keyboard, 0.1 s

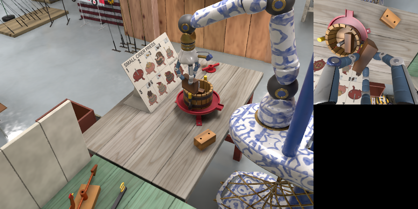R 93 656 1001, 2 100 1, -80 2 -61, 38, tips 0 -25 147, 24 15 147, -24 14 146. Base. Camera 914, -5 62 78, 100 8 0

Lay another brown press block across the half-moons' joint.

> d11 r4 w20 q4 x15
